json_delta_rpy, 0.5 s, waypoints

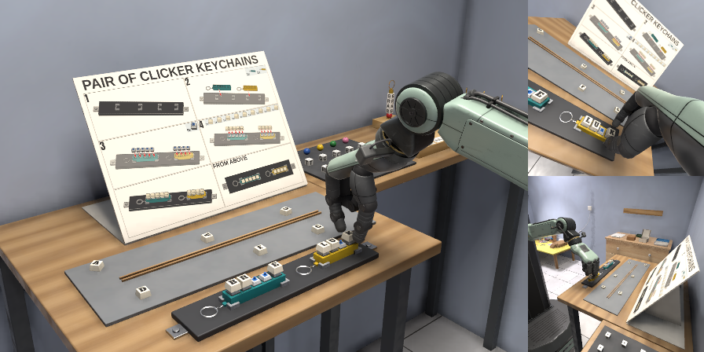R 503 97 54, -1 0 -100, 100 2 -1, 11, tips 19 35 149, 21 77 151, 8 52 89, -14 48 79. Base. Camera -148 647 486, 80 -47 -38, -51 -86 0

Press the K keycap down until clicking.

{"arm": {"position": {"x": 20.0, "y": -1.8, "z": 12.2}, "thumb": {"thumb_x": -0.1, "thumb_y": 0.2, "thumb_z": 0.0}, "index": {"index_x": -0.1, "index_y": -0.1, "index_z": 0.0}, "middle": {"middle_x": 0.0, "middle_y": 0.1, "middle_z": 0.3}, "ring": {"ring_x": 0.0, "ring_y": 0.0, "ring_z": 0.1}}, "base": {"forward": 0.1, "left": 0.0, "turn_left": 0.0}}
